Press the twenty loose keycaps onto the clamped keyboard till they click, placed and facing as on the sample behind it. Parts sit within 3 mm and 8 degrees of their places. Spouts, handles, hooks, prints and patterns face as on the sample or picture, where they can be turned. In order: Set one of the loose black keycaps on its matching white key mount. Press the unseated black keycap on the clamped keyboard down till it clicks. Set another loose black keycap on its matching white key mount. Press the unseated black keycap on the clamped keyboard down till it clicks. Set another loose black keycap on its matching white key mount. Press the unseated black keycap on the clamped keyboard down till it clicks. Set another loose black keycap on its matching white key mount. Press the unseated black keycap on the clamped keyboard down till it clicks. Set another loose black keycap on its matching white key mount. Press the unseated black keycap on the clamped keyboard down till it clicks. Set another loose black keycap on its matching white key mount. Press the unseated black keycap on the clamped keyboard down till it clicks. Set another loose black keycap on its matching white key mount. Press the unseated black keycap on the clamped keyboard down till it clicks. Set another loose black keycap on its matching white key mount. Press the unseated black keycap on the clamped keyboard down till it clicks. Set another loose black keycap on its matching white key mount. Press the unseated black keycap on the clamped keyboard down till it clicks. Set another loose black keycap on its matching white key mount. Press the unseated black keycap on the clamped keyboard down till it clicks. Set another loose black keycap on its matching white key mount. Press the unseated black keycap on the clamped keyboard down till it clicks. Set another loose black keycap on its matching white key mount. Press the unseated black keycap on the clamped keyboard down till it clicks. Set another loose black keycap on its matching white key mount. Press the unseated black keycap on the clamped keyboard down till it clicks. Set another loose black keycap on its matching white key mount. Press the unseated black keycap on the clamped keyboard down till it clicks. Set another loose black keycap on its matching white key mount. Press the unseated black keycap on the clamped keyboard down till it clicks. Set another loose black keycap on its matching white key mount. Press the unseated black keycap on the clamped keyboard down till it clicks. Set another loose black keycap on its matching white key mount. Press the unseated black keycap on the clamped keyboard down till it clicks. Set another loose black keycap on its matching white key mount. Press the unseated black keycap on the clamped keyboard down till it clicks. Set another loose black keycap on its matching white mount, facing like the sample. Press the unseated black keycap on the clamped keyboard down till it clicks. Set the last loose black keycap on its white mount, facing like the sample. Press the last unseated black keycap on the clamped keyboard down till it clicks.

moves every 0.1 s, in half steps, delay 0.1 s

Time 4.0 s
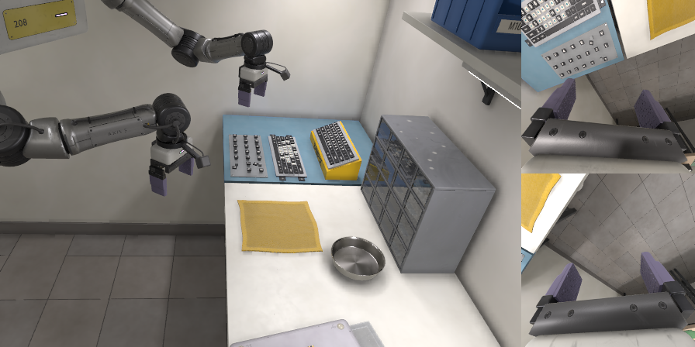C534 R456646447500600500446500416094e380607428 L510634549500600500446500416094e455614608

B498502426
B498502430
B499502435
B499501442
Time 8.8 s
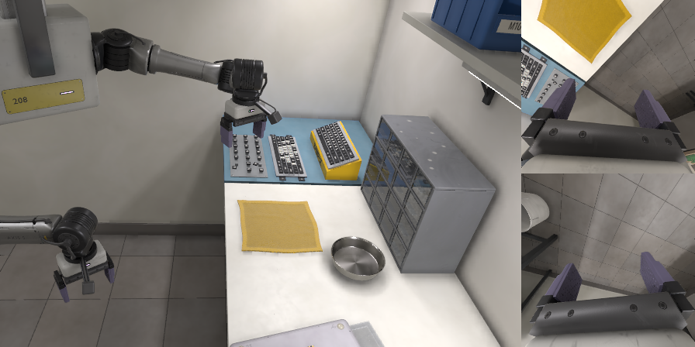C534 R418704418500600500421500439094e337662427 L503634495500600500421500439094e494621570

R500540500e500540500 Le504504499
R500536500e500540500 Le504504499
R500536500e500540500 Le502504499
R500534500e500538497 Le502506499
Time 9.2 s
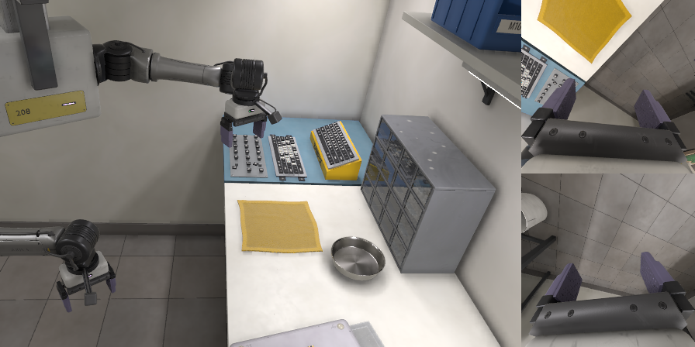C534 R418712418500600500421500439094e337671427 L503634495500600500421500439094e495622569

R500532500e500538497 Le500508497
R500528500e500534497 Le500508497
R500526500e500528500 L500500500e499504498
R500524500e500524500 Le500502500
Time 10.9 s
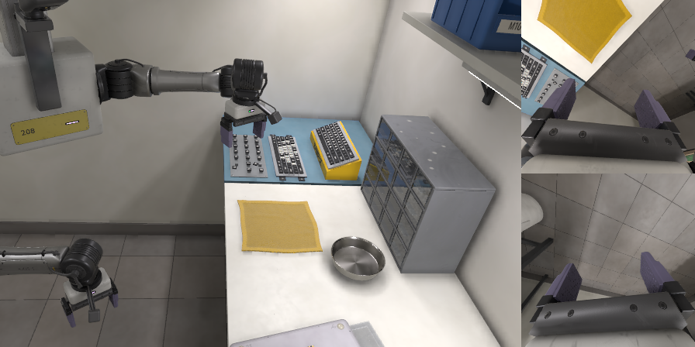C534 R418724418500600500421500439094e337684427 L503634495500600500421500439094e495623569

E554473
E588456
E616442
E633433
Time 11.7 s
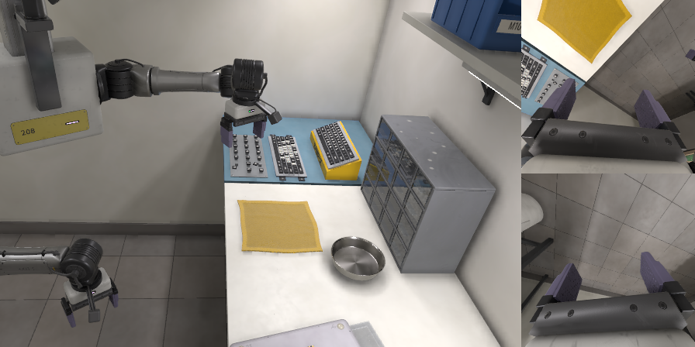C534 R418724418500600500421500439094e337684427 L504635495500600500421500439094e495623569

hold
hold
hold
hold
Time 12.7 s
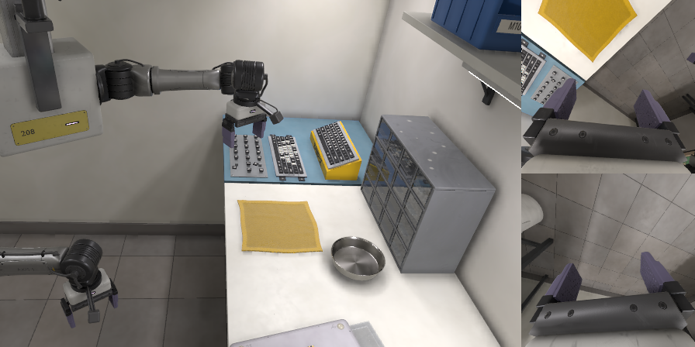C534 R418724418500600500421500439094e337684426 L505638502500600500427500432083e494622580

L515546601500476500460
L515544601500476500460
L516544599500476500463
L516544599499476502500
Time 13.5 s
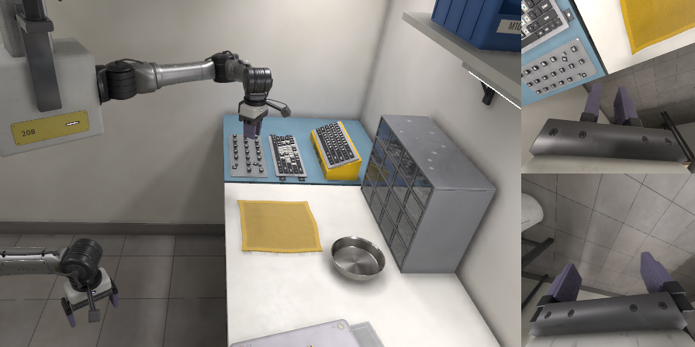C534 R418724418500600500421500439094e337684426 L511658546500600500456500410024e479629622

L516544599500476500500
L516544599500476500500
L516544599500476500500
L516544599501476498500
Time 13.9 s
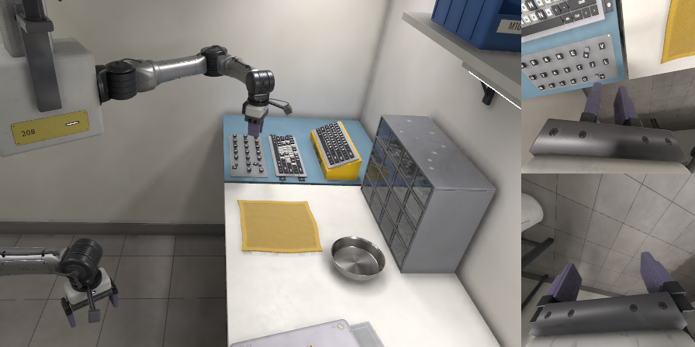C534 R418724418500600500421500439094e337684426 L515667568500600500473499404024e467629637

L516546599502476499500
L516544599502476501500
L516544599500476500500e458502533
L515542595500478500500
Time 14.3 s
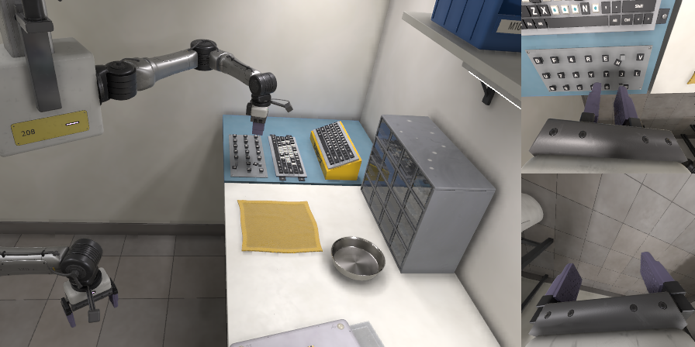C534 R418724418500600500421500439094e337684426 L518678592500600500493500400024e457628646

L511534574500478500500
L506522548500478500500
R501500498 L503510524501486498500
L501504509
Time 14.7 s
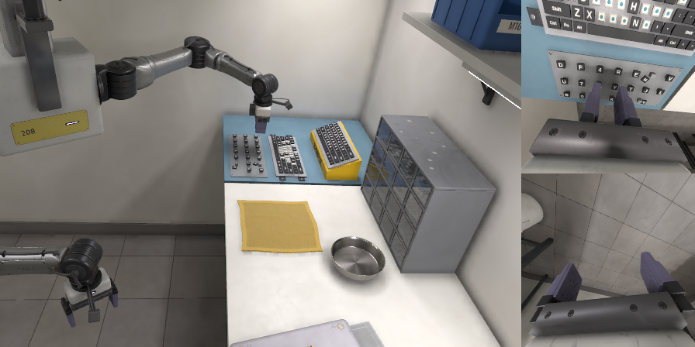C534 R418724418500600500421500439094e337684427 L520684604500600500508500400024e452628649

hold
hold
hold
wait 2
L499518502
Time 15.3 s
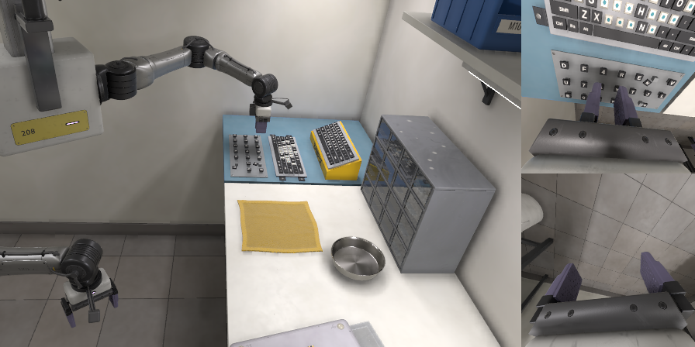C534 R418724418500600500421500439094e337684427 L520684604500600500508500400024e452628649

L498540506500498500500
L495560509
L495570511e505510497
L495560509e505512497
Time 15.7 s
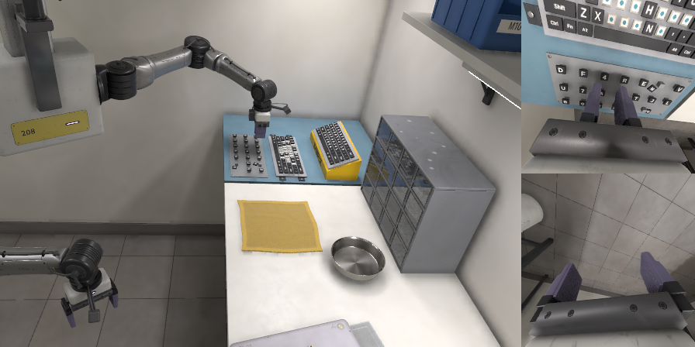C534 R418724418500600500421500439094e337684426 L519694606500600500509500400024e453628648

L498542506
L499526502
L500516500
L500508500
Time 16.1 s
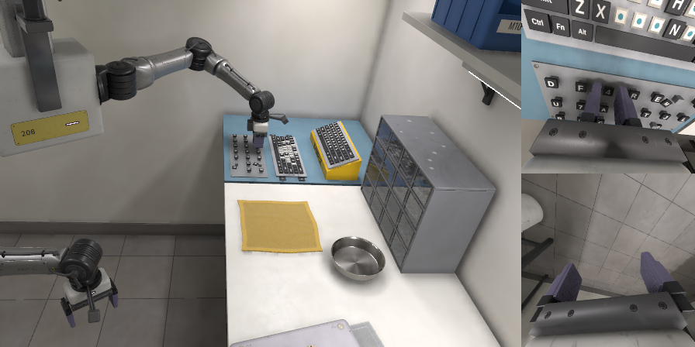C534 R418724418500600500421500439094e337684426 L519703607500600500509500400024e454629648

L500504500
L500502500
hold
hold
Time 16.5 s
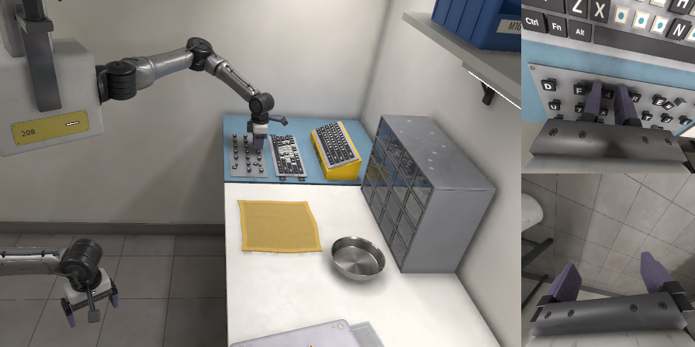C534 R418724418500600500421500439094e337684426 L519703607500600500509500400024e454629648

L500500500500500500476
hold
hold
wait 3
L500494500
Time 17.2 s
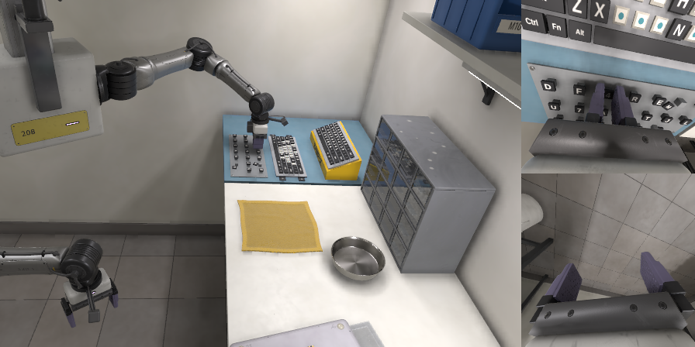C534 R418724418500600500421500439094e337684426 L519703607500600500509500400015e454629648

L500484500
L515480505
L542482513
L571486520
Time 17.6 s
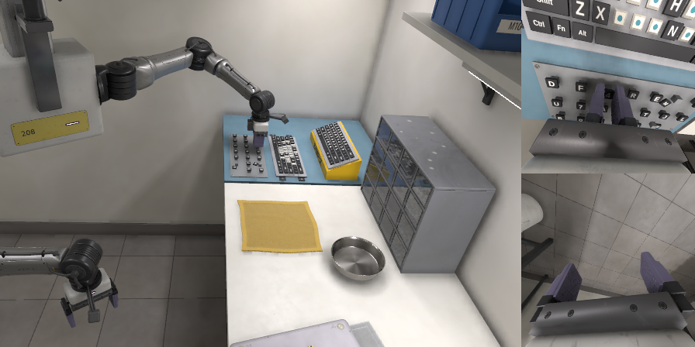C534 R417724418500600500421500439094e337684426 L523700608500600500509500400015e455629647

L593490524
L604496528
L608502531
L596508528
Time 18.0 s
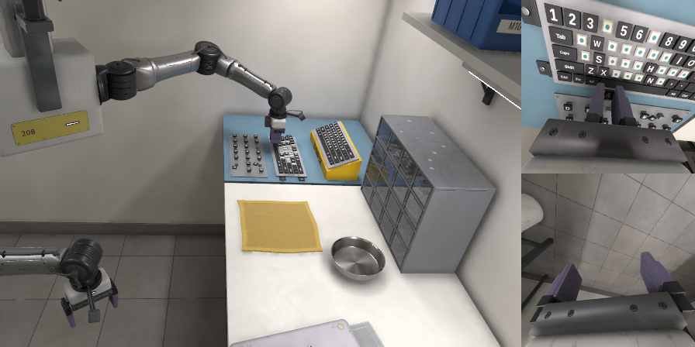C534 R418724418500600500421500439094e337684426 L544699614500600500509500400015e469631635

L575516521
L546520514
L519520506
L503516503
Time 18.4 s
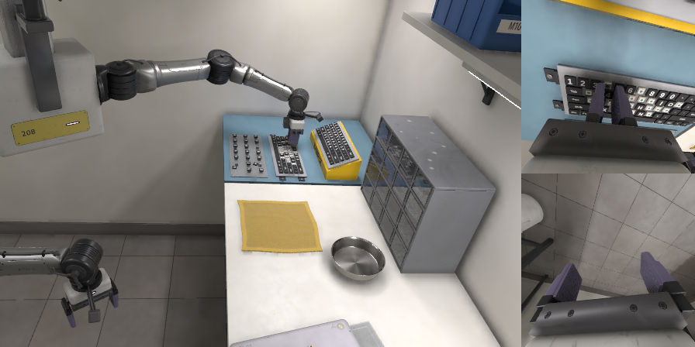C534 R418724418500600500421500439094e337684426 L556702617500600500509500400015e477633625

L499508502
L500504500
hold
hold
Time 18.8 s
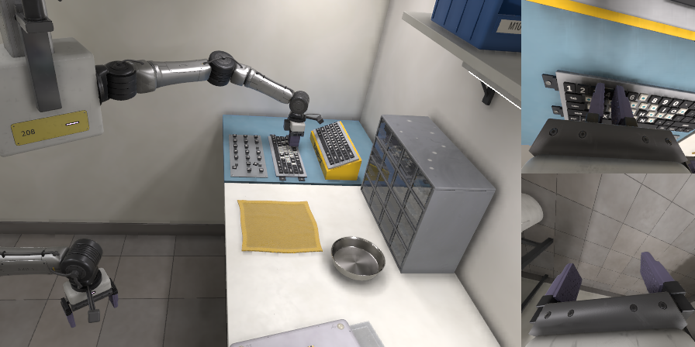C534 R418724418500600500421500439094e337684426 L556703617500600500509500400015e478633625

hold
L500500500500500500510
L500500500500500500509
hold
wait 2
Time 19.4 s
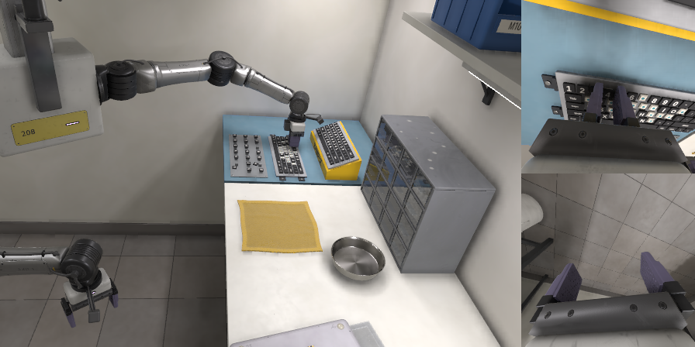C534 R418724418500600500421500439094e337684426 L556703617500600500509500400024e478633625

hold
L499496504502500501500
L499488510508500500500
L499488518510500501500
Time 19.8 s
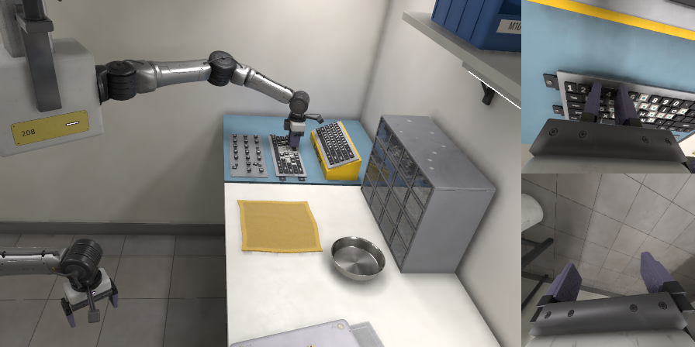C534 R418724418500600500421500439094e337684426 L555702618500600503509503400024e477633625

L499496525
L498506520
L499512510
L499520502
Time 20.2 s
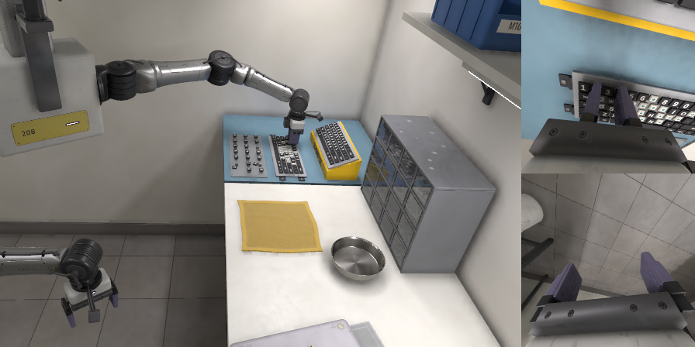C534 R418724418500600500421500439094e337684426 L555703622500600505509505401024e477633625

L501528498
L501534498
hold
hold
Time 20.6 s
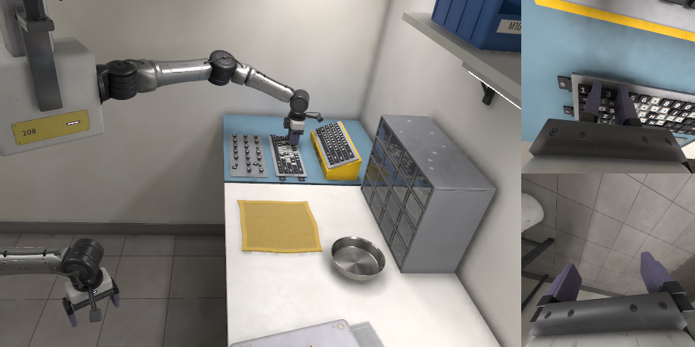C534 R418724419500600500421500439094e337684427 L555703622498600503509503400024e478633625

hold
hold
L499512497501500496500
L495492496497500497500
L473480494497500497500
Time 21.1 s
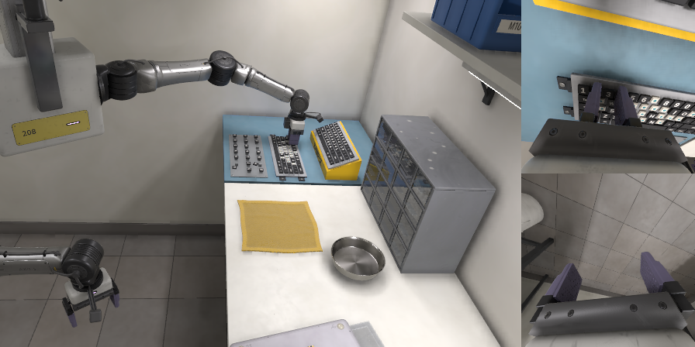C534 R418724418500600500421500439094e337684426 L555703622499600500508500400024e477633625

Re502498501 L445476494e446490567
L418482494
L397492487
L387500486
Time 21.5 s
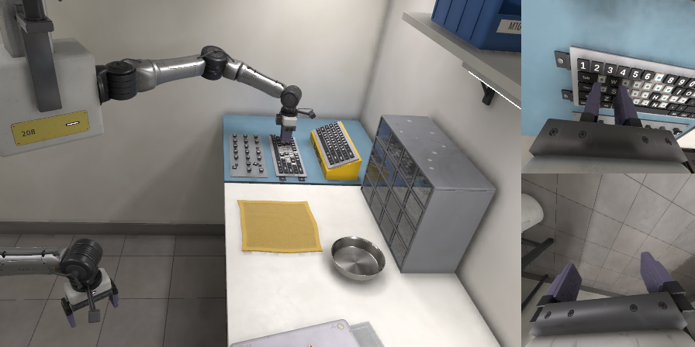C534 R418724419500600500421500439094e337684427 L539699620500600500508500400024e463631641

L391506485
L414510488e439492542
L438514491
L468516494
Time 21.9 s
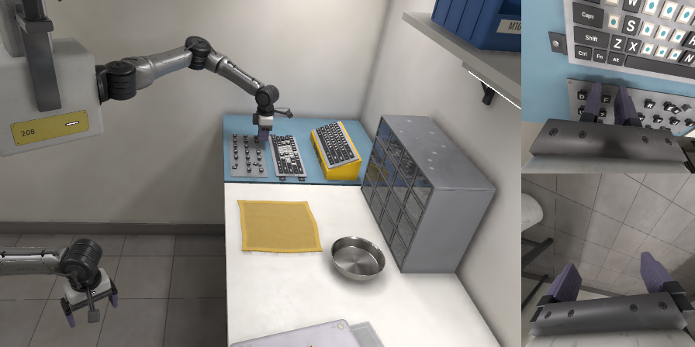C534 R418724418500600500421500439094e337684427 L521701617501600500508500400024e449629651

L490514499
L500510500
hold
L500502500
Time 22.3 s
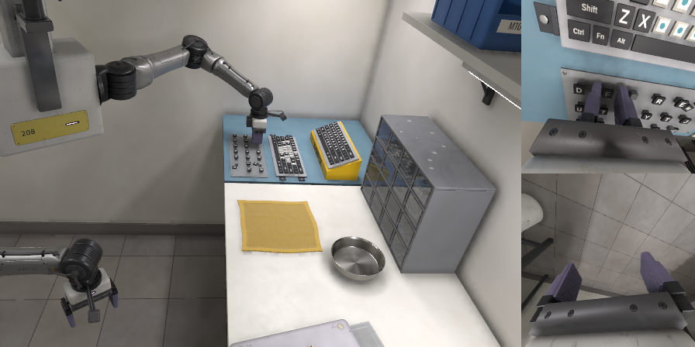C534 R418724418500600500421500439094e337684427 L518703617500600500508500400024e449629651

L500502500
hold
hold
L500500500500500500476
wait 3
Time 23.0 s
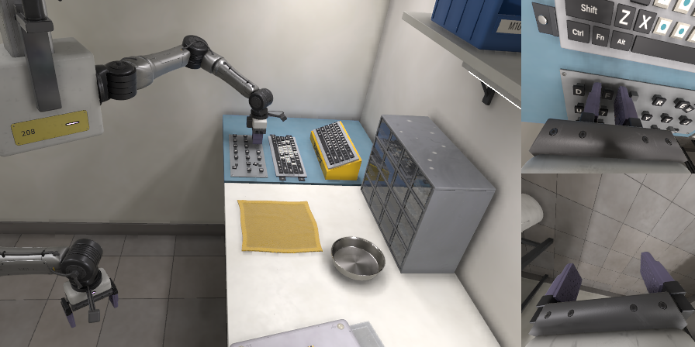C534 R418724418500600500421500439094e337684427 L518703617500600500508500400024e449629651

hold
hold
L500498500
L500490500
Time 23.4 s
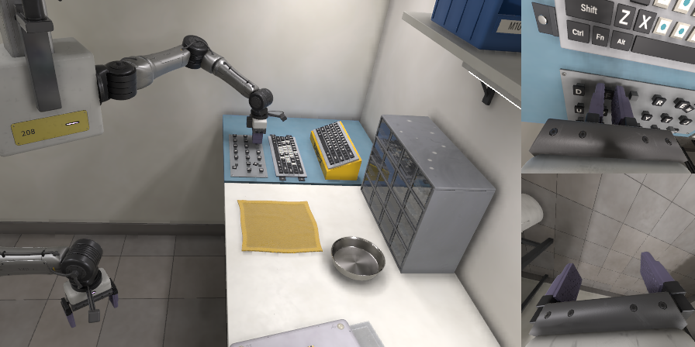C534 R418724418500600500421500439094e337684427 L518703617500600500508500400015e449629651

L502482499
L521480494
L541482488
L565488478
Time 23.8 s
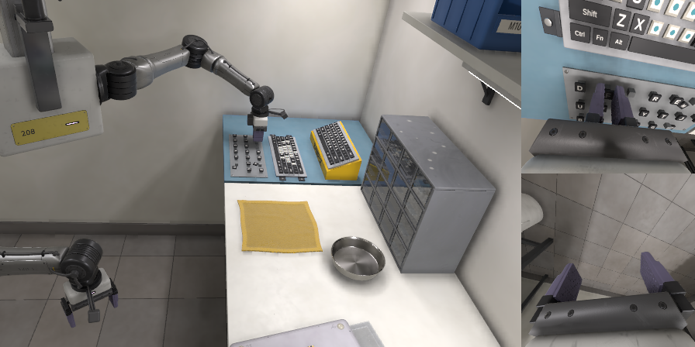C534 R418724418500600500421500439094e337684427 L522699616500600500508500400015e452628649

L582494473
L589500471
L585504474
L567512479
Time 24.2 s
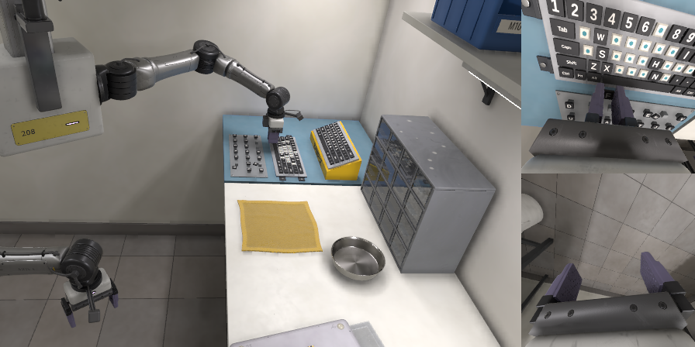C534 R418724418500600500421500439094e337684427 L541699610499600500508500400015e467630637

L546518485
L523520494
L506516500
L499512502
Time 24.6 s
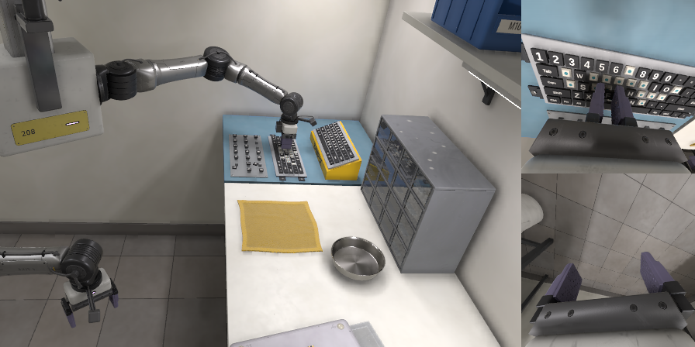C534 R418724418500600500421500439094e337684427 L547703608500600500509500400015e473632631

hold
hold
hold
L500502500
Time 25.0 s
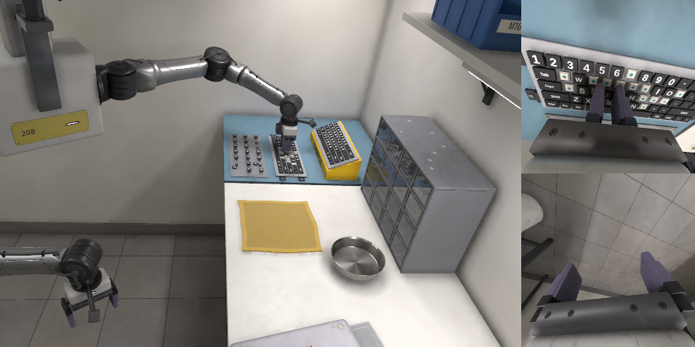C534 R418724418500600500421500439094e337684427 L547703608500600500508500400015e473632631

hold
L500500500500500500510
L500500500500500500509
hold
L500500500
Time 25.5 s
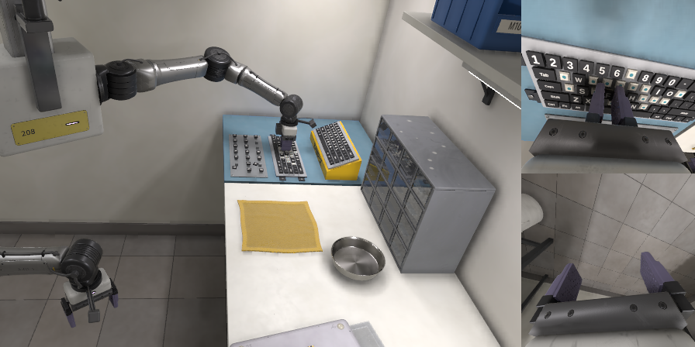C534 R418724418500600500421500439094e337684427 L547704608500600500509500400021e473632631

hold
hold
L501496498498500499500
L500488492492500500500
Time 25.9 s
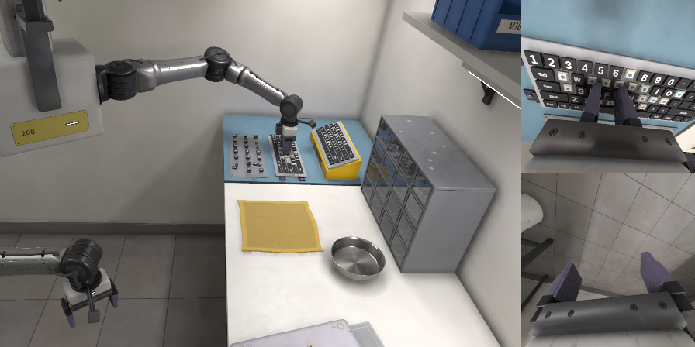C534 R418724418500600500421500439094e337684427 L547703608500600499509499400024e473632631

L501486484492500500500
L501496477
L501506477498500499500
L502512488
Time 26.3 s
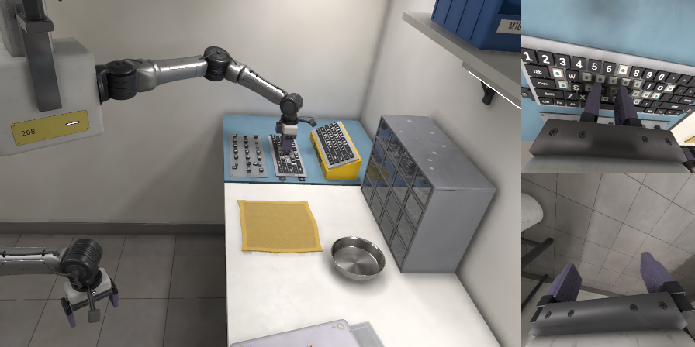C534 R418724418500600500421500439094e337684427 L547702604500600496509496400024e473632631

L501518498
L499528502
L499534502
hold
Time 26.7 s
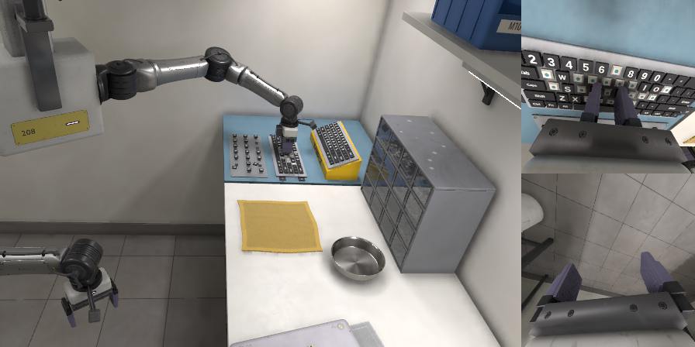C534 R418724419500600500421500439094e337684427 L547703603500600495509495401023e473632630

hold
L499532502
hold
L499520502501502498500
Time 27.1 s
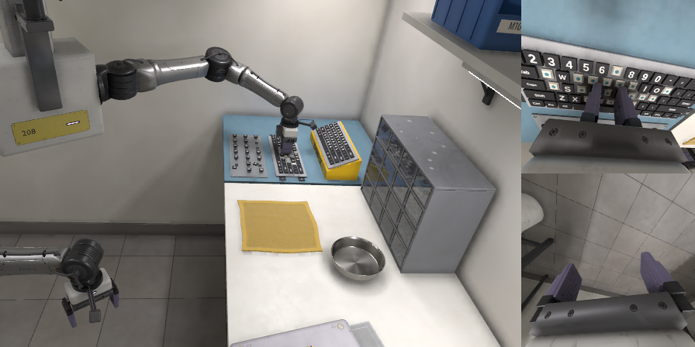C534 R418724419500600500421500439094e337684427 L547704603499600496510496401023e474632630

L501500502507502498500
L489486501507502498500
L472476496
Re502498501 L451478489e465498539
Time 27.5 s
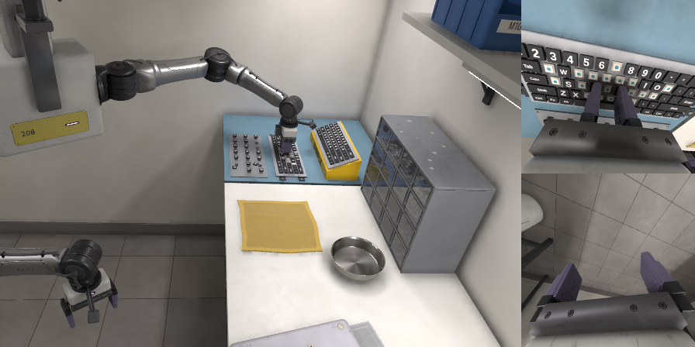C534 R418724418500600500421500439094e337684426 L544701603500600500509500400024e472631632

L431488481
L417498477
L415502478
L429506480
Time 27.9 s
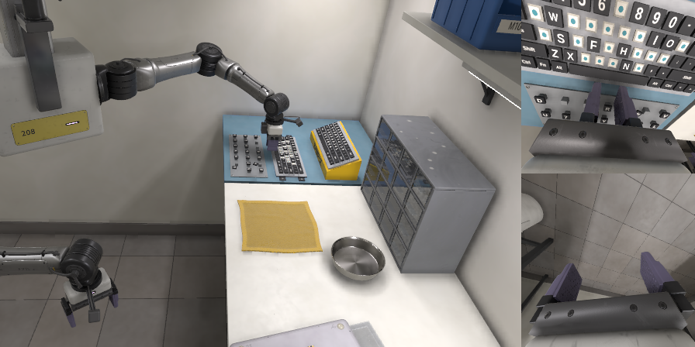C534 R418724418500600500421500439094e337684427 L528699598501600500509500400024e462630641

L448512486
L467516492
L487516496
L498512499
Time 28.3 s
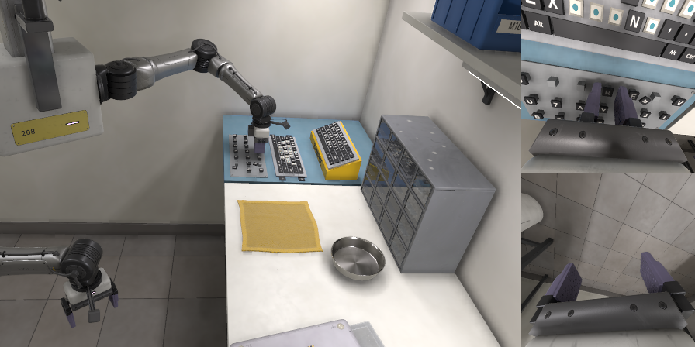C534 R418724418500600500421500439094e337684427 L520702596501600500509500400024e459629644

L502508501
L500504500
hold
hold
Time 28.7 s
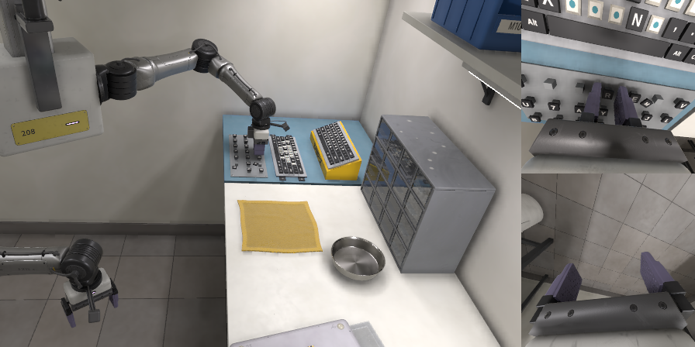C534 R418724418500600500421500439094e337684427 L520703596500600500509500400024e459629644

hold
L502500501500500500476
hold
hold
hold
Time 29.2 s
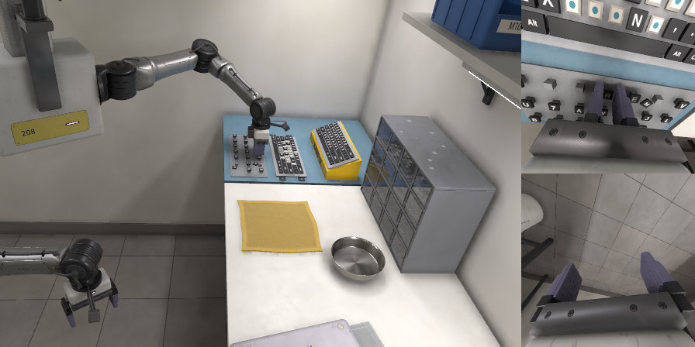C534 R418724418500600500421500439094e337684427 L520703596500600500509500400015e459629644

hold
hold
L500496500
L500486500e494506506
L511480505
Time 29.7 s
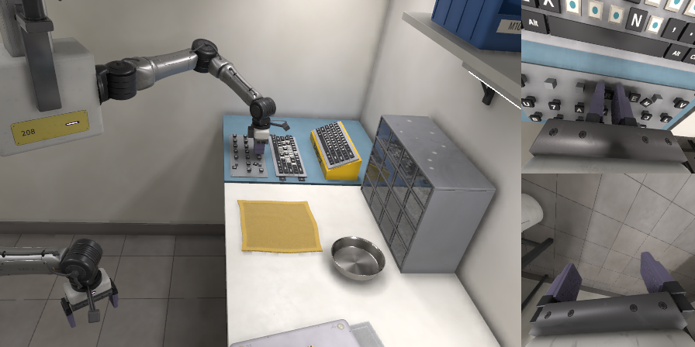C534 R418724418500600500421500439094e337684427 L520701596500600500509500400015e459630644

L533482514
L559486525
L582490534
L593496539
